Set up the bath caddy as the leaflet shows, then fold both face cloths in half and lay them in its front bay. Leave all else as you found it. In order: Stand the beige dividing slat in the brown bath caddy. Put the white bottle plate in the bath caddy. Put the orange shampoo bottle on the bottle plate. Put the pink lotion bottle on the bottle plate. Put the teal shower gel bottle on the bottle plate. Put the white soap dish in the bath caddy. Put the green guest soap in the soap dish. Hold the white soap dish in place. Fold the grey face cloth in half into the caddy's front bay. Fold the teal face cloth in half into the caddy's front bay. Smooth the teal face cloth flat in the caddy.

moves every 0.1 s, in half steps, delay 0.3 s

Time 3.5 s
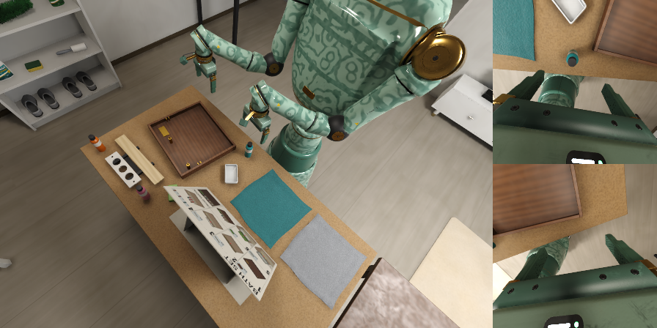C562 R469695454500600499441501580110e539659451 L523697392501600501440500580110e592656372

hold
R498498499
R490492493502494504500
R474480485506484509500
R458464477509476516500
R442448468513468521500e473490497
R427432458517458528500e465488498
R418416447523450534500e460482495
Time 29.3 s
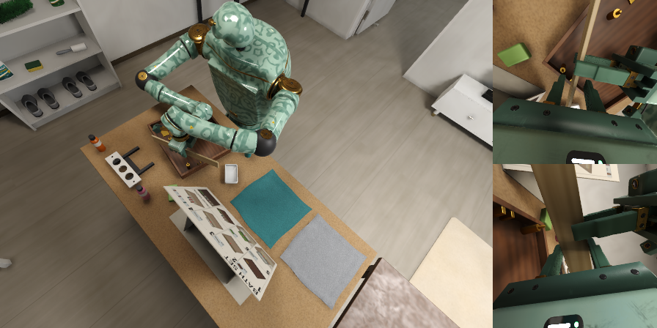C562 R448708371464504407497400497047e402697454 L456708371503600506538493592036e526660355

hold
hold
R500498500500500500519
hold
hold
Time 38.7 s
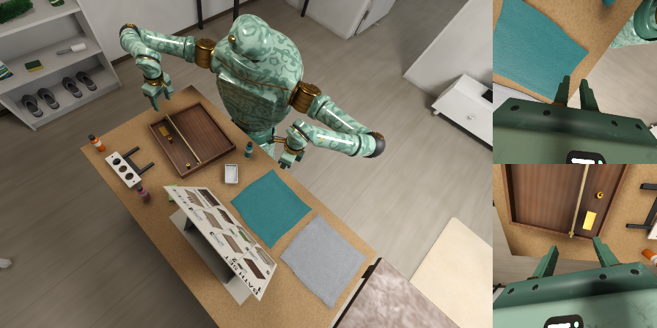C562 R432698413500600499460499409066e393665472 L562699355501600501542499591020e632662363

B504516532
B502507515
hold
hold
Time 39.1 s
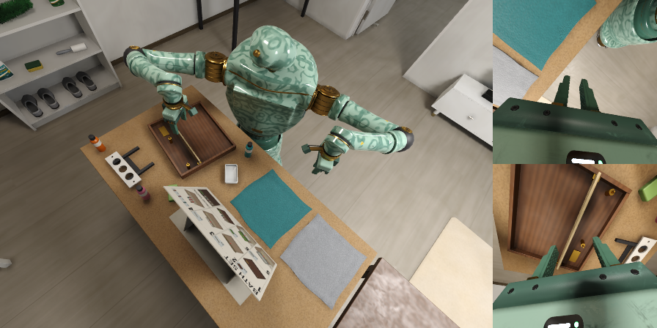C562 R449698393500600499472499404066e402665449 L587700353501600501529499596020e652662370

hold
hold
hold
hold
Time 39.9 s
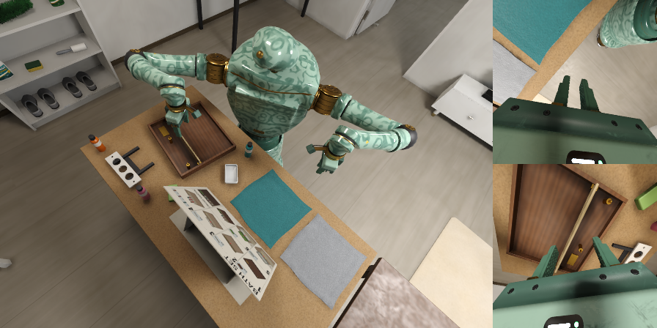C562 R450698391501600498473499404070e404665444 L589699353501600501528499596020e656662371

R418530457500520500500
R413532454499520502500
R412532455501520503500
R412530455501520503500
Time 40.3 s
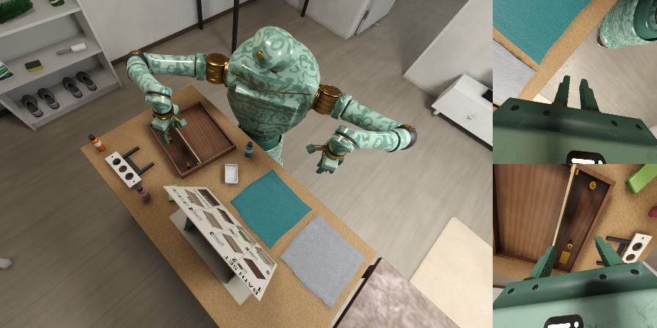C562 R435704383501600499462500408074e403669446 L589699353501600501528499596020e656662371

R413530454499520502500
R413532454499520502500
R413532454499520502500
R413530454499520502500
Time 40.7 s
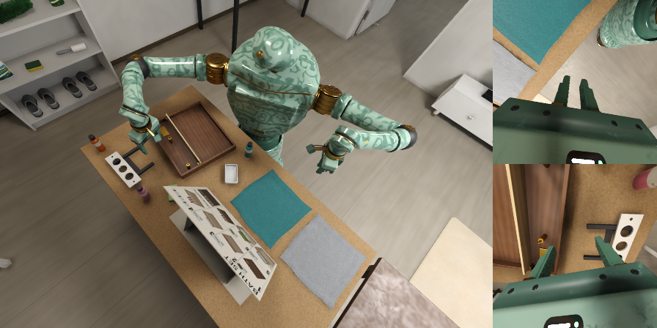C562 R418710375501600500450500413074e403671445 L589699353501600501528499596020e656662371

R415530455498518503500
R421528456498518503500
R440520467499514502500
R463512480499510502500
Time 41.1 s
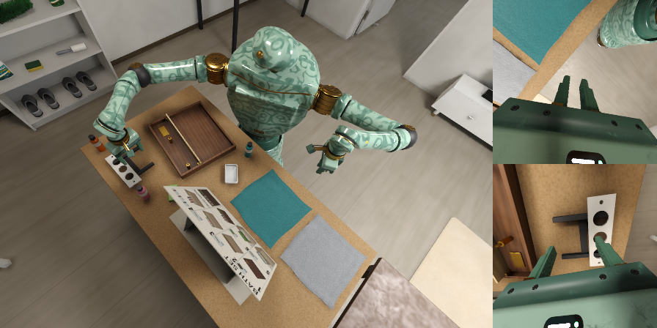C562 R399717365501600501438501422074e405675437 L589699353501600501528499596020e656662371

R482504490
hold
hold
hold
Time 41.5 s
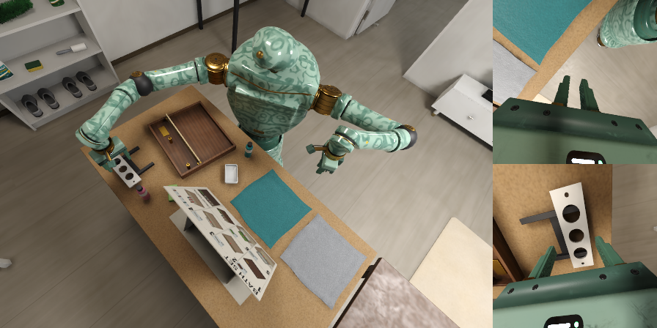C562 R388721358501600500430501428074e408677427 L589699353501600501528499596020e656662371

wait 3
R501498498
hold
R503498499
hold
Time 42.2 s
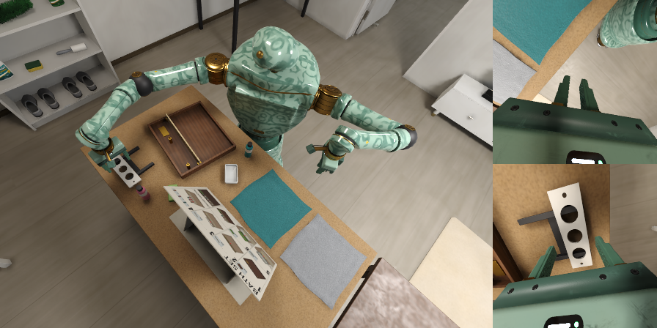C562 R388721358500600500431500428074e408677427 L589699353501600501528499596020e656662371

hold
R501510498
R502524497497500501500
R502538497
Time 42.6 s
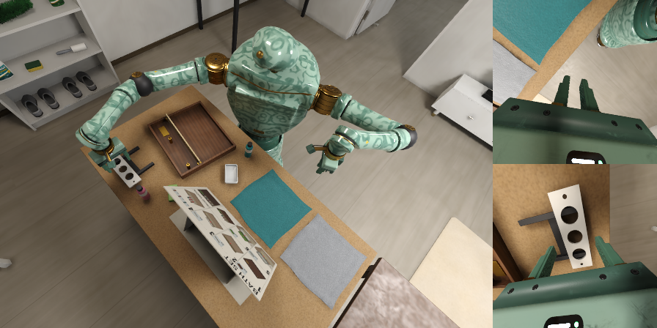C562 R388721358500600500431500428074e408677427 L589699353501600501528499596020e656662371

R502546501
R502538501
R500524500
R500510500
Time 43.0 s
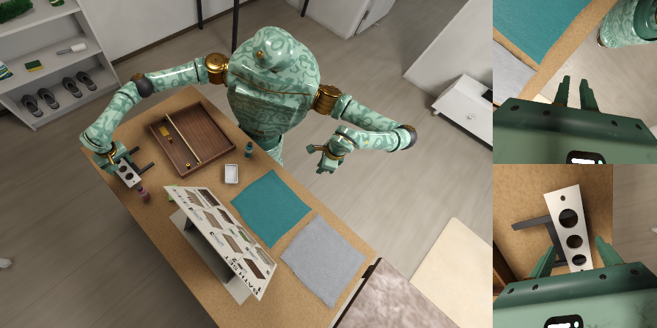C562 R388728357500600499431499428074e408679428 L589699353501600501528499596020e656662371

R502502501
hold
R499500502500500500475
hold
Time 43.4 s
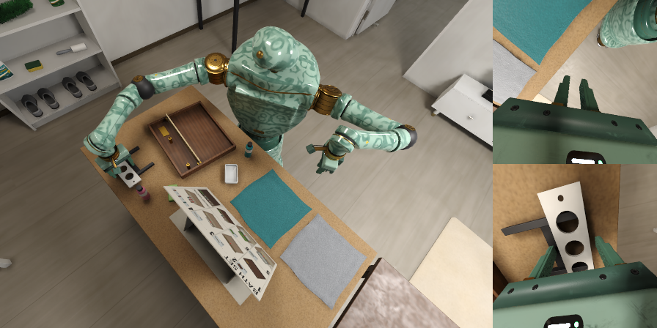C562 R388732357500600499431499428074e408682428 L589699353501600501528499596020e656662371

R502498501
hold
R500496500
R500484500
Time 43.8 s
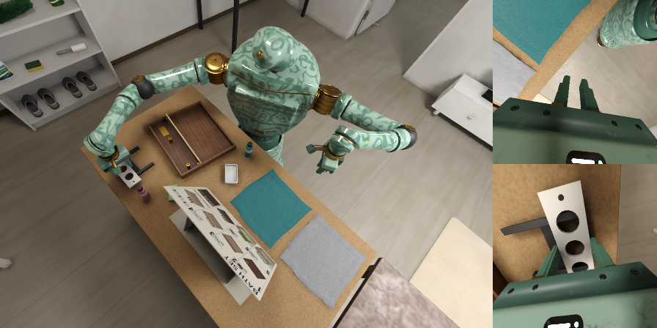C562 R388733357500600499431499428055e408682428 L589699353501600501528499596020e656662371

R503468502
R517450507
R534444513500502500500
R561452524501506498500
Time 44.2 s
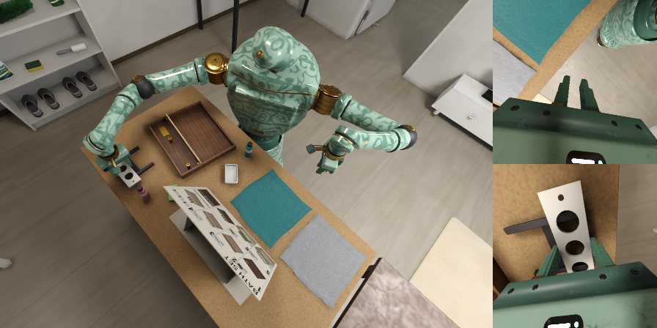C562 R389730357500600499431499428055e408681428 L589699353501600501528499596020e656662371

R583466534501508498500
R592474538501508498500
R597476539501508498500
R598478537502508497500
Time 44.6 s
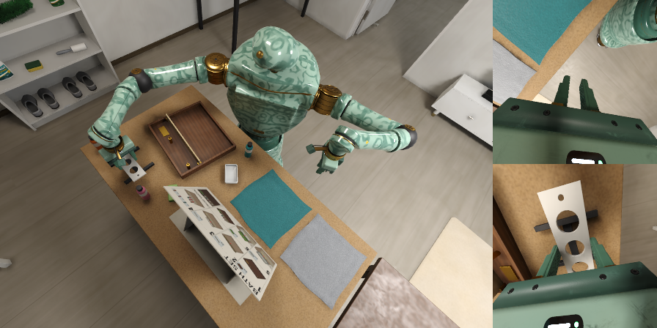C562 R398720361500600498428499430055e406677432 L589699353501600501528499596020e656662371

R598476537502508497500
R597476539501508498500
R597476539501506498500
R589484536501506498500
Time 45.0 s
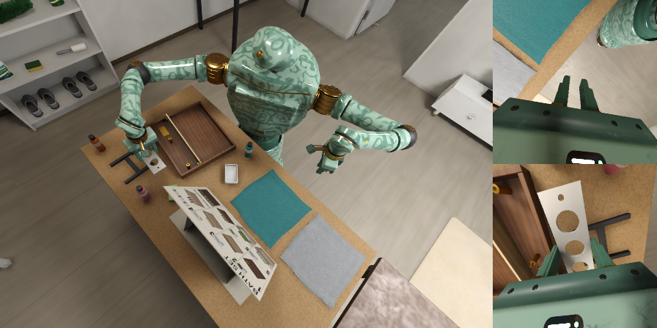C562 R419715369500600498424499435055e404674439 L589699353501600501528499596020e656662371

R578496531501508498500
R553514521
R531530511
R514536504
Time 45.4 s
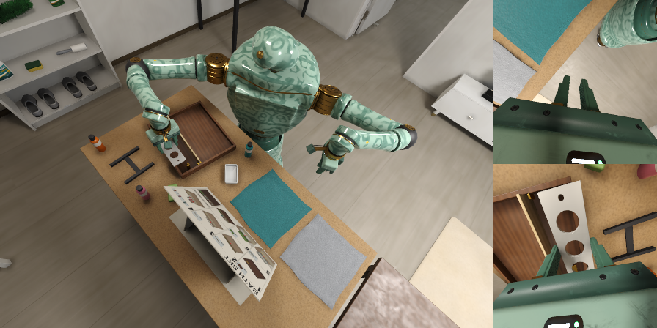C562 R439711376499600498421498439055e404671440 L589699353501600501528499596020e656662371

R505530503
R501516503
hold
hold
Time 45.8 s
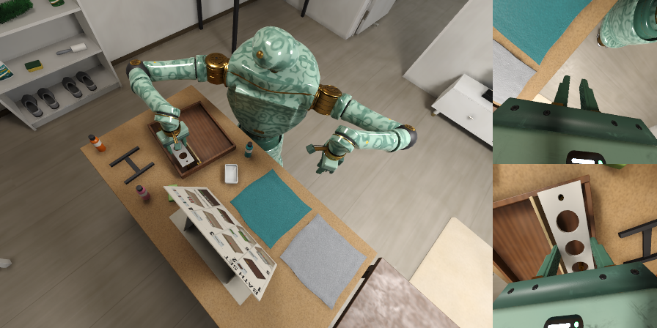C562 R445718378500600499420499440055e404673439 L589699353501600501528499596020e656662371

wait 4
R499502502
R498506503501502498500
R499510504
R501514503500500500500
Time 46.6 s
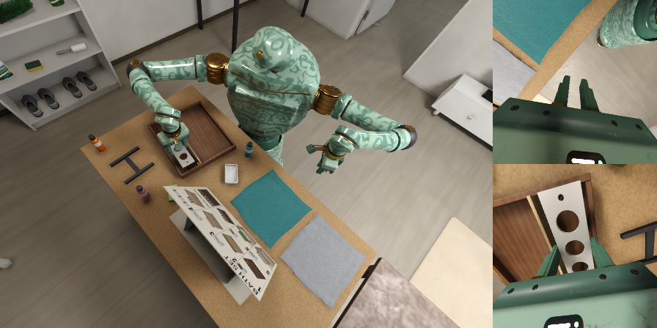C562 R445719379500600499420499440055e404674439 L589699353501600501528499596020e656662371

R500516500
R500516500
R499516502
R499514502
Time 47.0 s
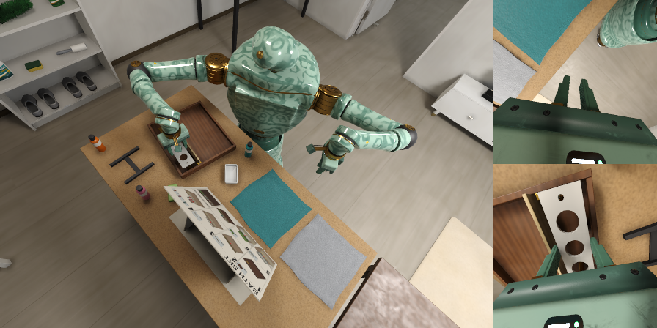C562 R444722379501600499420500440055e404675440 L589699353501600501528499596020e656662371

R500508500
hold
hold
R500502500500500500510
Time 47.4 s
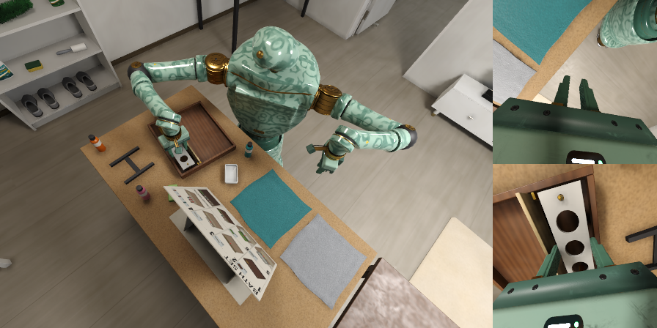C562 R444725379500600499420500440055e404676440 L589699353501600501528499596020e656662371

R500498500500500500507
R500484500
R499464502
R493444503
R482436502
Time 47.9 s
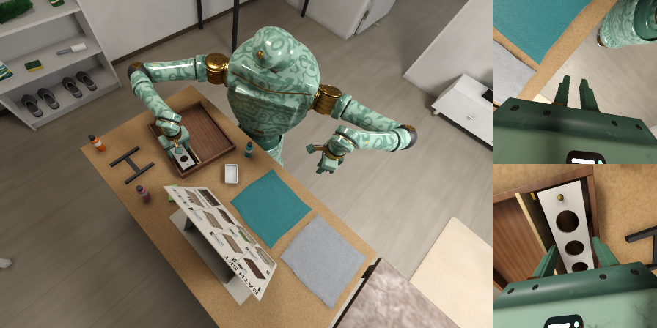C562 R444725379501600499420500440062e404676440 L589699353501600501528499596020e656662371

R453444502
R425460505
R406478507
R396490505500500500497
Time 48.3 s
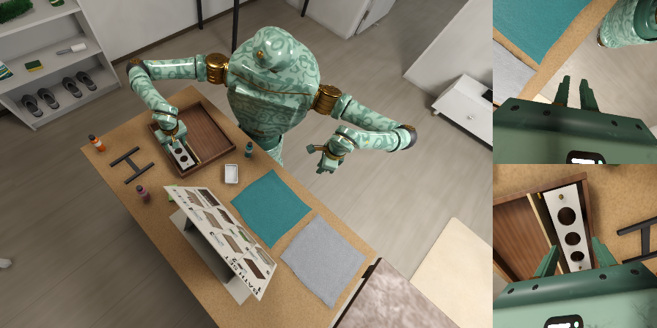C562 R441713379500600499420500440062e404671442 L589699353501600501528499596020e656662371

R393496505
R392498507
R390496506
R390496506
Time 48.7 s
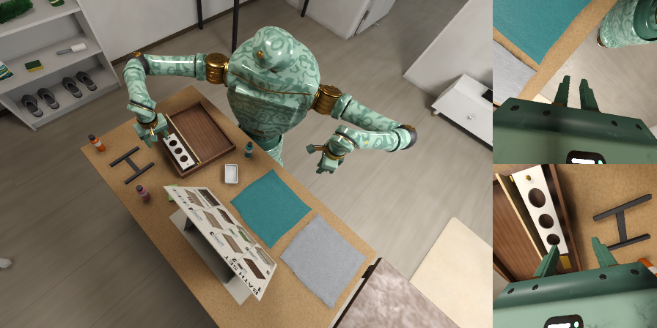C562 R420708380502600499420501440059e403671450 L589699353501600501528499596020e656662371

R393498505501500503500
R390498506
R390496506e501494477
R391496504e503494466
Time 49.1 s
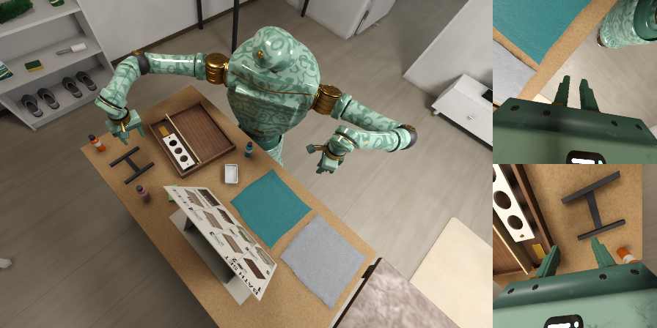C562 R399708381502600499420501440059e403672452 L589699353501600501528499596020e656662371

R394496503e506494456
R401498503501500503500
R423498504
R453498502
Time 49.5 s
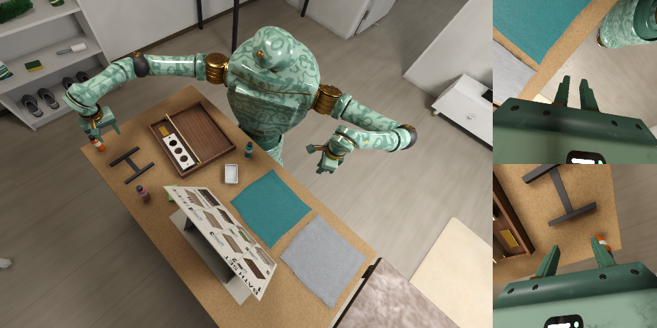C562 R373707382502600499420501440059e404671444 L589699353501600501528499596020e656662372

R477498502
hold
hold
hold
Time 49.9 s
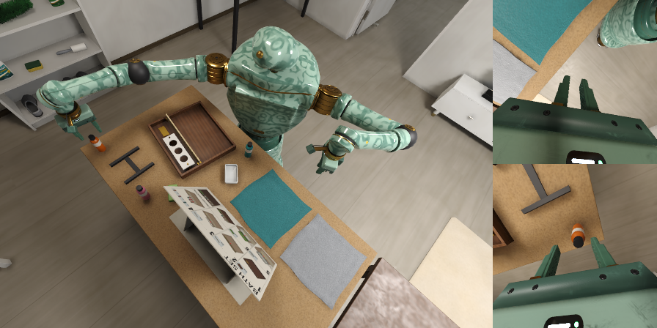C562 R359707383502600499420501440059e405669435 L589699353501600501528499596020e656662371

hold
R499508497
R499520494501500503500
R501536496
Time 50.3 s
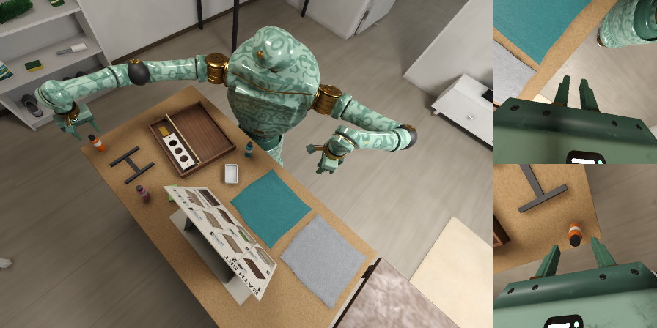C562 R358707383501600499420500440059e405669435 L589699353501600501528499596020e656662371

R501546498
R500548500
R502544501
R502532501
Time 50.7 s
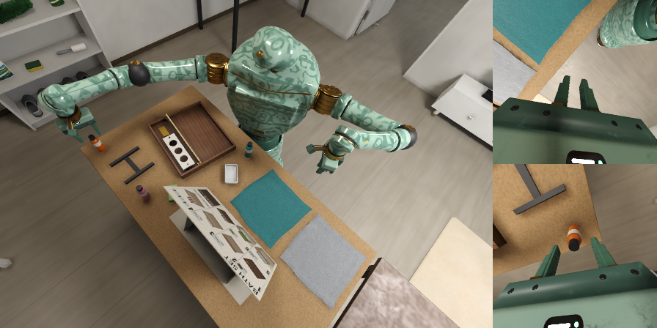C562 R358711382500600500420500440059e405671435 L589699353501600501528499596020e656662371

R499520502
R500510500
hold
hold
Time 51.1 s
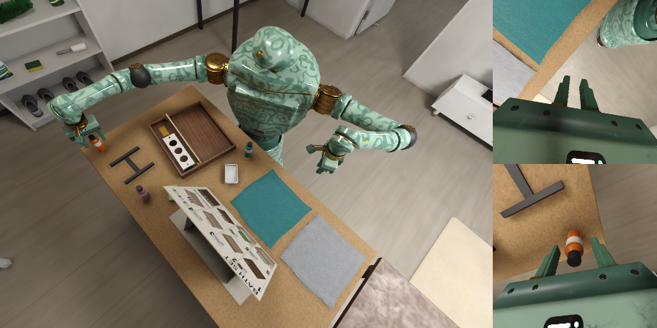C562 R358721382500600500420500440059e405675437 L589699353501600501528499596020e656662371

R501498503500500500466
hold
hold
hold
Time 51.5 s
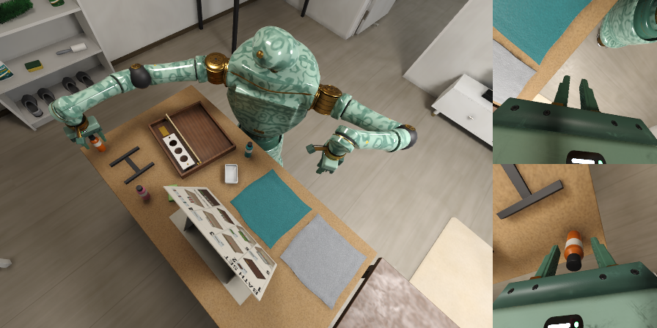C562 R358722382500600500420500440059e405676437 L589699353501600501528499596020e656662371

R500496500
R500484500
R504468501
R518452498
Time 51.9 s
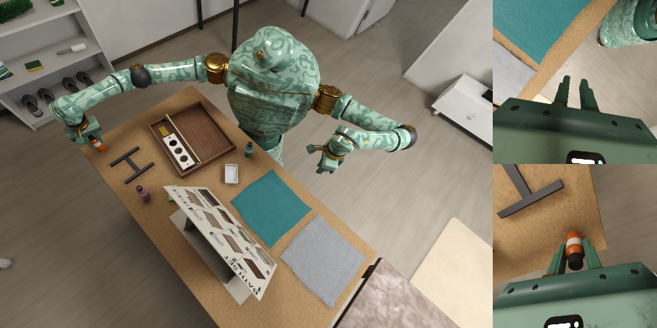C562 R358722382500600500420500440031e405676437 L589699353501600501528499596020e656662371

R538446494
R566456491
R590470491
R602478489499500497500
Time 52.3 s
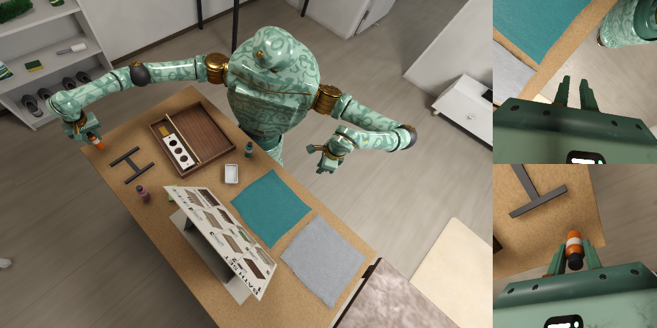C562 R361715381499600499420499440031e405674438 L589699353501600501528499596020e656662371

R604482488
R604484488
R603482487
R604482485
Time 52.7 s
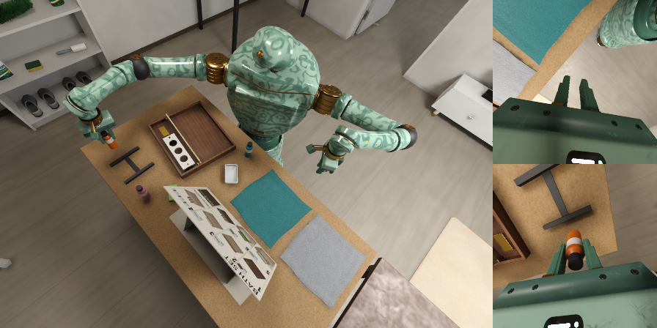C562 R383708378499600499420498440031e403672446 L589699353501600501528499596020e656662371

R605482487
R604482488
R604482488e505478475
R605482487
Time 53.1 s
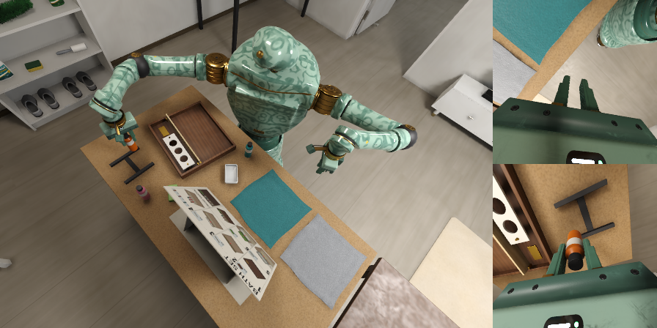C562 R405704375499600499420499440031e403670446 L589699353501600501528499596020e656662371

R605480487
R603482487
R603482487501500496500
R594488489
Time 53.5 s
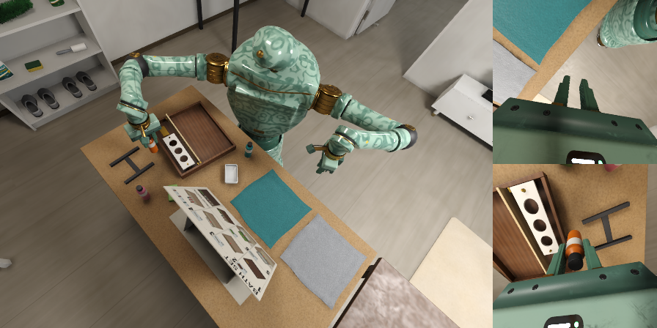C562 R427700373499600499420499440031e405666439 L589699353501600501528499596020e656662371

R583500491
R558518493
R531532497
R512534501
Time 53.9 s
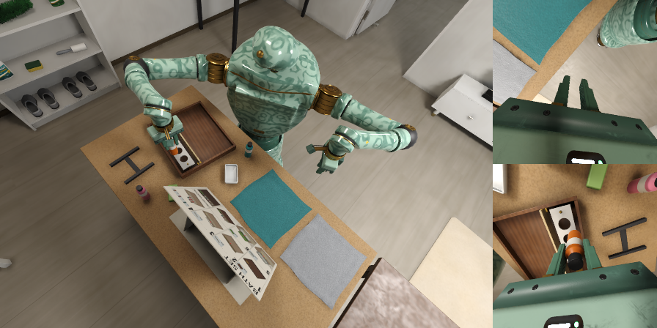C562 R445698370500600500420500440031e407663431 L589699353501600501528499596020e656662371

R503530502
R502516501
hold
hold
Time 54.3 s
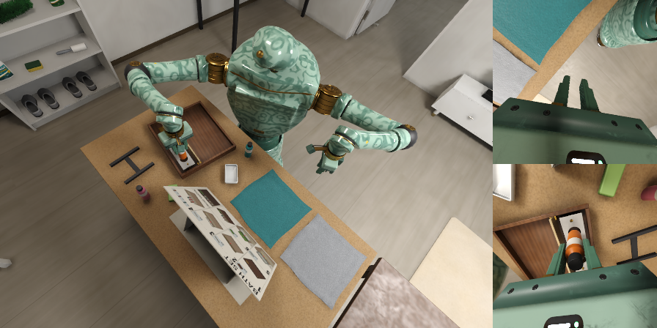C562 R451705369501600500420501440031e408664427 L589699353501600501528499596020e656662371

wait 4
R501502503499500502500
R501506503
R501508503499500504500
R501506503
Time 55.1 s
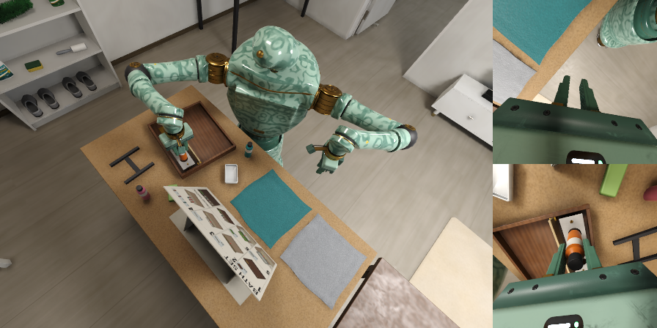C562 R451706369501600500420500440031e408666427 L589699353501600501528499596020e656662372

R502508501
R500514500
R500522500
R499528502
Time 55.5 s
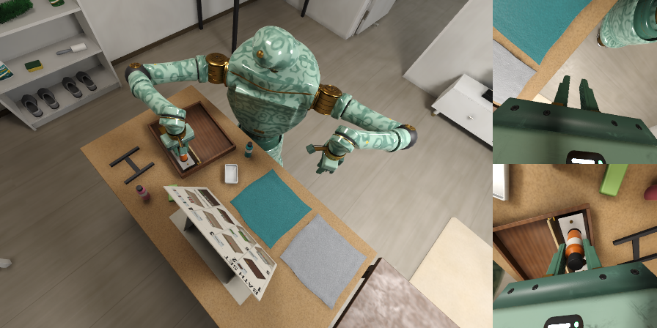C562 R451709370499600499420499440031e408667427 L589699353501600501528499596020e656662372

R499534502
R501538503
R502532501
R502520501
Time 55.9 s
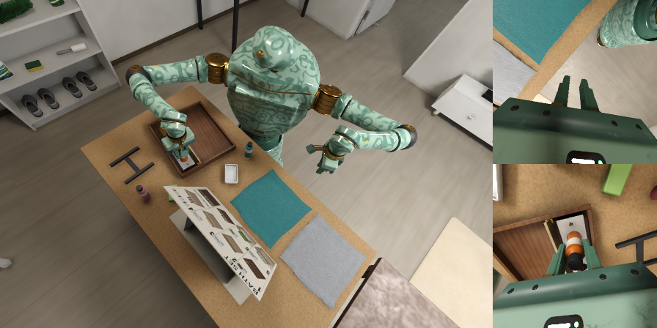C562 R451714370499600499420499440031e408669427 L589699353501600501528499596020e656662371

hold
R499504502
hold
hold
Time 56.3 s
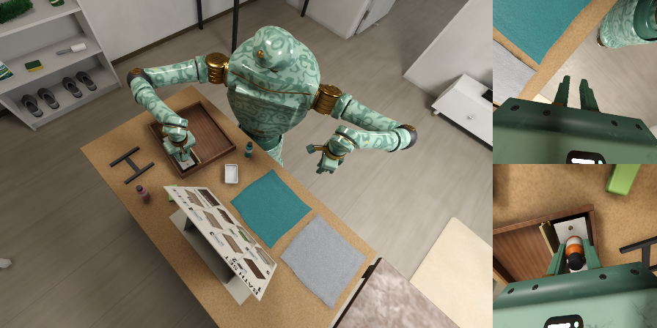C562 R451719370498600499420498440031e408672427 L589699353501600501528499596020e656662372

R500502500500500500513
R500498500
R500482500
R501464503
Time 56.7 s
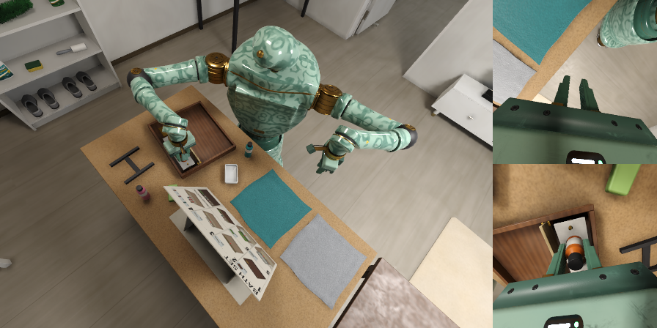C562 R451719370499600499420498440033e408672427 L589699353501600501528499596020e656662372

R501446503
R498434499
R491434489
R479442474
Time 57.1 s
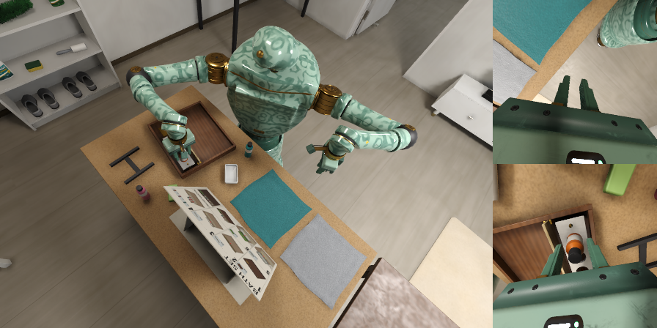C562 R451713370499600499420498440044e408669427 L589699353501600501528499596020e656662371

R457470452
R441496434500500500516
R433510424
R430514421500500500500
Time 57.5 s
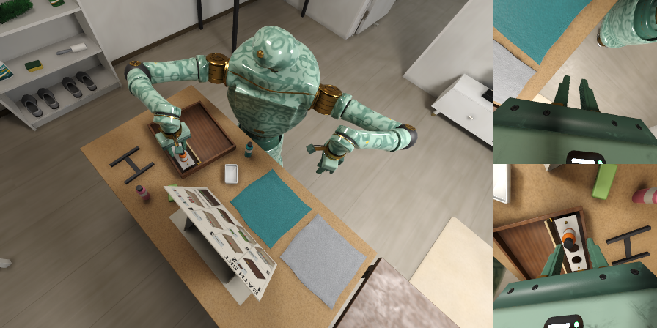C562 R448701365499600499420498440044e409663426 L589699353501600501528499596020e656662371

R432514423
R432512423
R433512424
R437512429497500501500
